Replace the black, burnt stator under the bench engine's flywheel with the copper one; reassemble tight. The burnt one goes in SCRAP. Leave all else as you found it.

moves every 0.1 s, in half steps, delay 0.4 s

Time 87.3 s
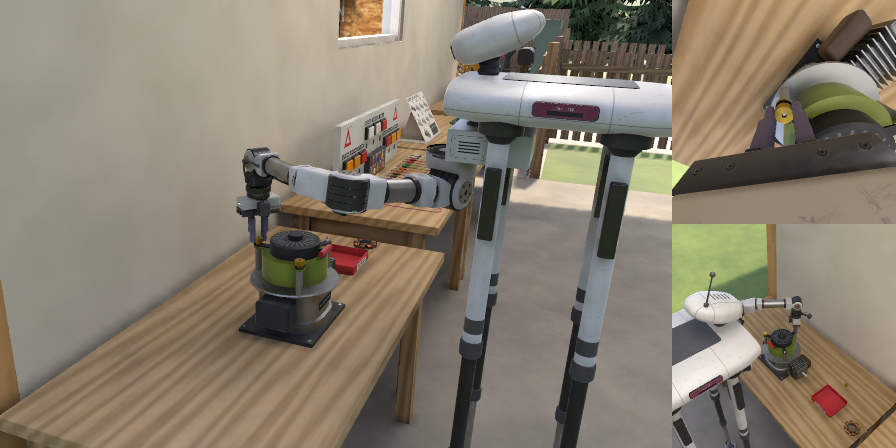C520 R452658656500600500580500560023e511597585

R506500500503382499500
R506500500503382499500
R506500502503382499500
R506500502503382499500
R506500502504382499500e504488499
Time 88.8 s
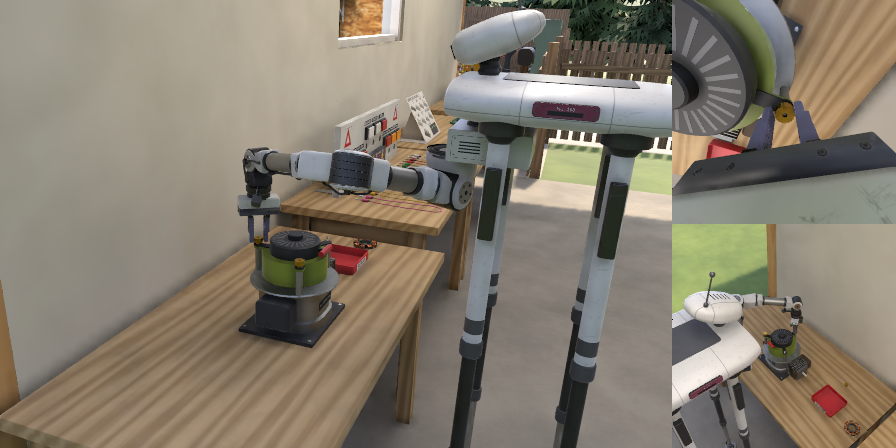C520 R452658655500600500404500473033e512586587

R500500500500614500500
R500500500498620499500e498526493
R500500500498620499500
R500500500500622500500
R500500500499622502500
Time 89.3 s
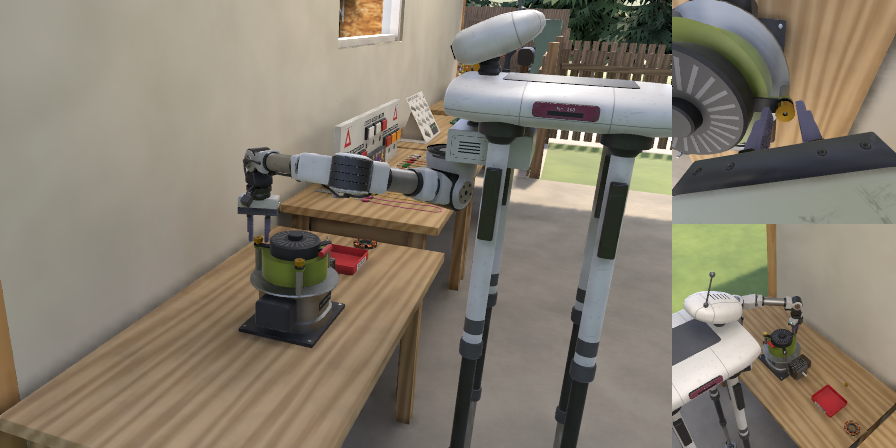C520 R452658655500600500401500516033e512588587

R500500500499622502500
R500500500500622500500
R498500499498622499500
R498500499497620501500
R500500500500620500500
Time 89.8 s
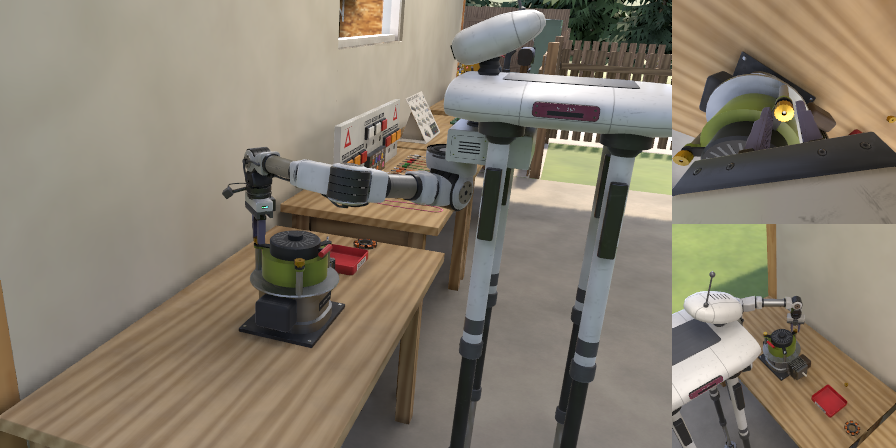C520 R452658655500600500470500595033e511594585

R503500499500622500500
R500500500500622500500
R500500500499622502500
R500500500497622501500
R500500500498622499500
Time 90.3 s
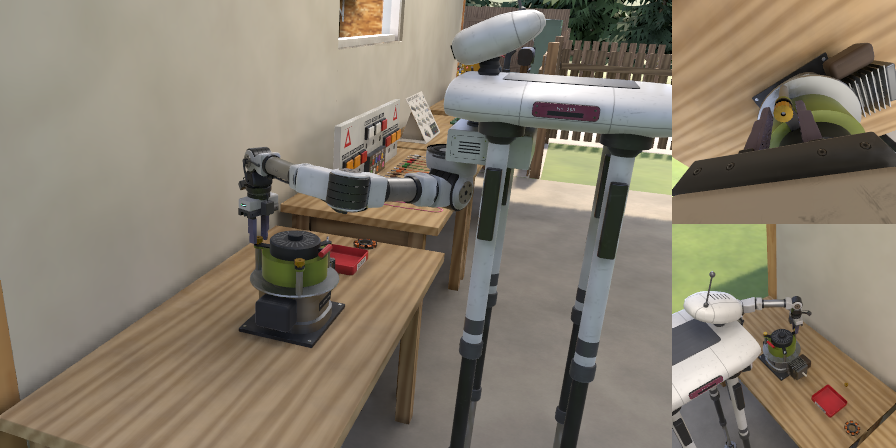C520 R452658655500600500572500570033e511597585

R500500500498622499500
R500500500500620500500
R500500500500620500500
R500500500498622499500
R500500500497622501500
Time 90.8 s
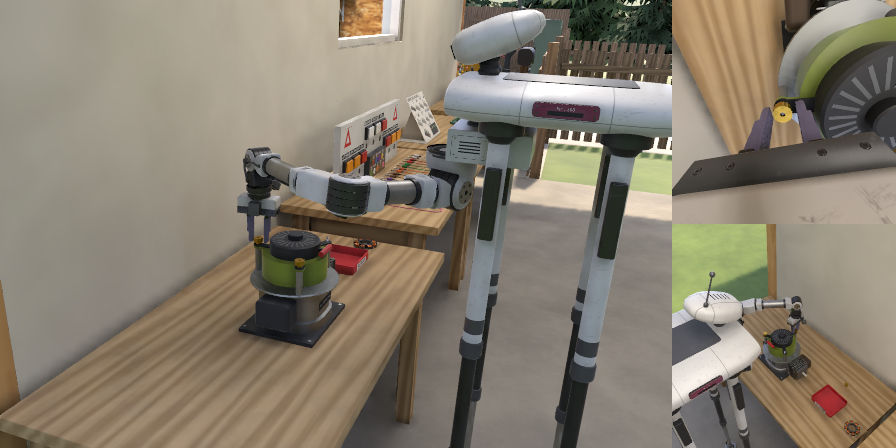C520 R452658655500600500594500467033e511600585

R500500500499620502500
R500500500500606500500
R500500500498588499479
R500500500500552500500
R500500500500520500500
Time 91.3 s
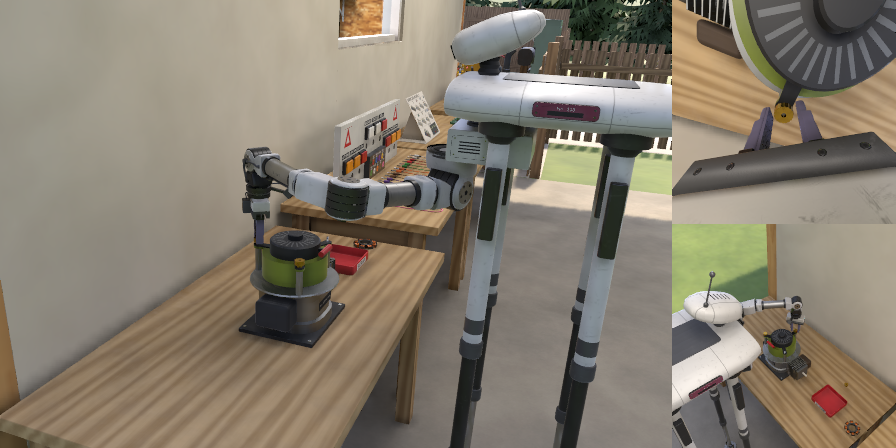C520 R452658655500600500512500401033e511602585

hold
hold
hold
hold
hold
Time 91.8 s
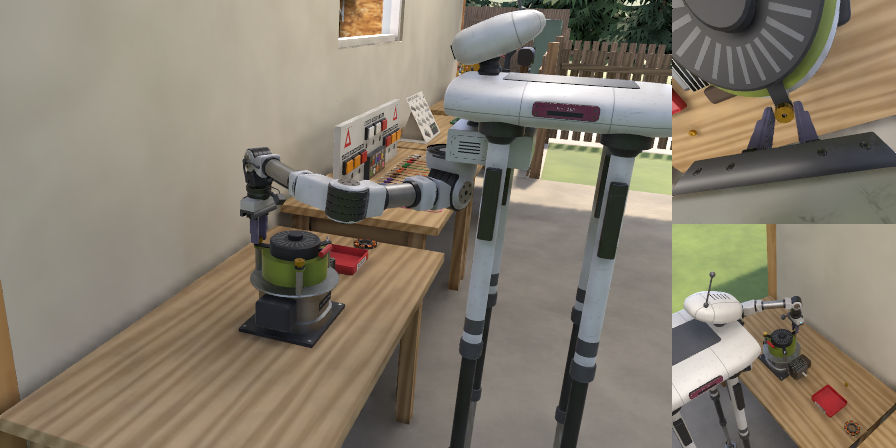C520 R452658655500600500451500413024e511603585

R500500500500464500500e501508498
R500500500500428500500
R500500500500402500500
R500500500500388500500
R500500500502380501500
R500500500502378501500
R501500498502378501500
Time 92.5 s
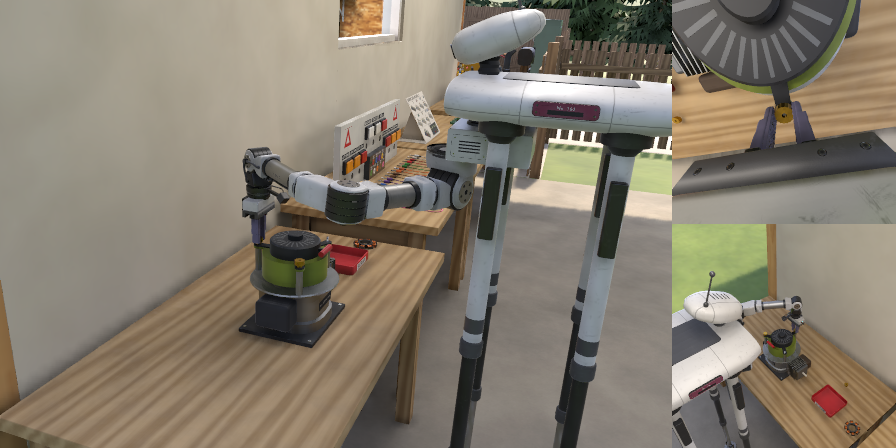C520 R452658655500600500474500403023e510604585

R501500498502378501500
R501500498502378501500
R501500498502378501500
R501500496502378501500
R503500497502378501500
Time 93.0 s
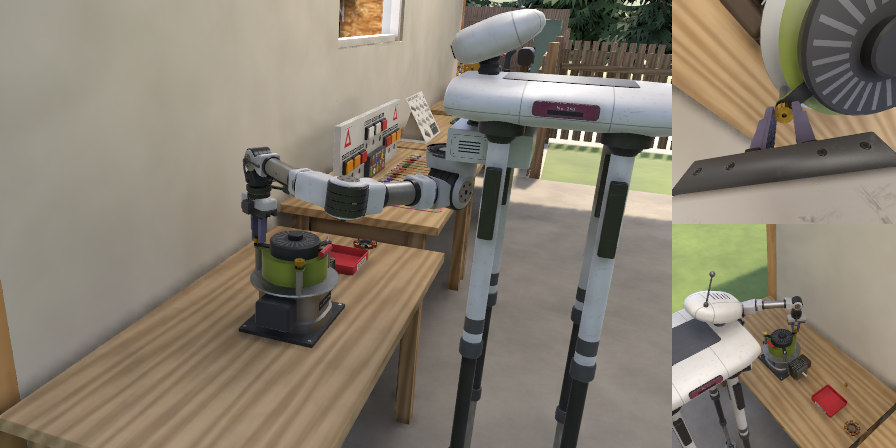C520 R452658656500600499572500431023e510601585

R503500497502378501500e503494499
R503500497503378499500
R505500497503378499500
R505500497501378498500
R505500497501378498500
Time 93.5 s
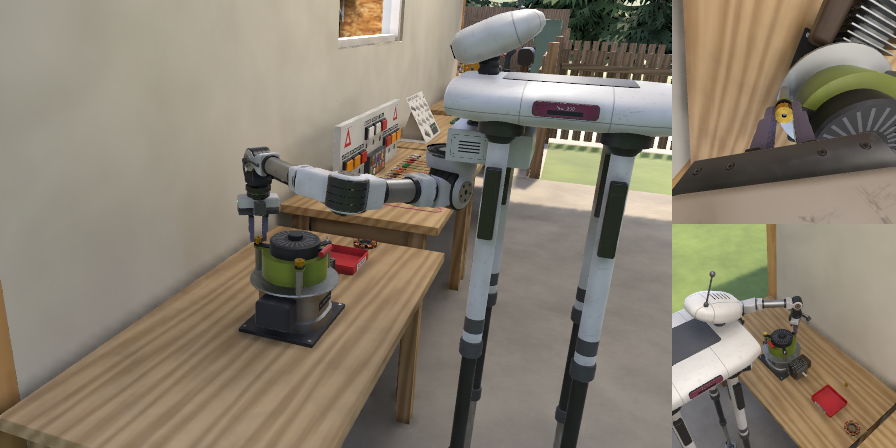C520 R452658656500600500594500534023e511598585

R507500498501378498500
R506500500503378499500e502490501
R506500500503378499500
R506500502503380499500
R506500502503380499500
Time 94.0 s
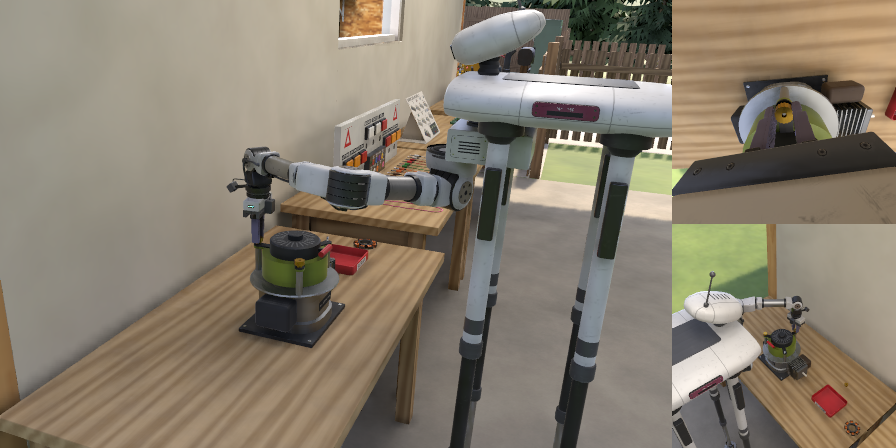C520 R451658655499600500512500599023e511595586

R506500502504378499500
R505500504504380499500
R505502504503394499500e504488499
R503502503502414501510
R503502503502448501500
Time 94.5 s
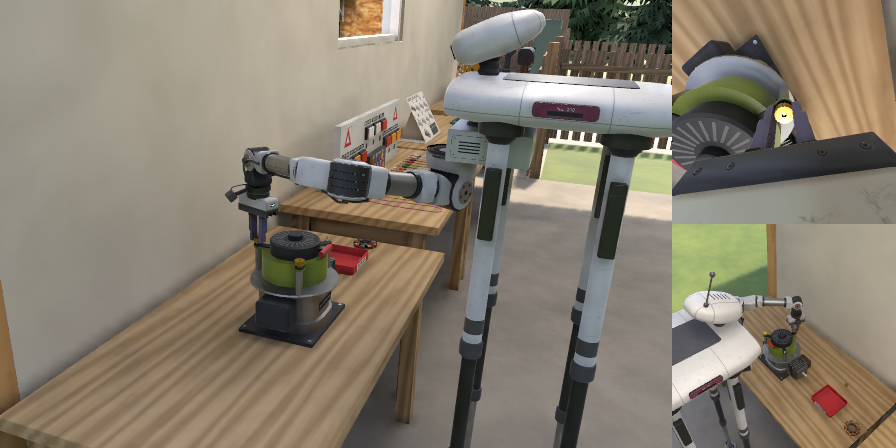C520 R451658655500600499416500555023e511590587

hold
hold
R500500500502506501500
R500500500500534500500
R500500500500568500500
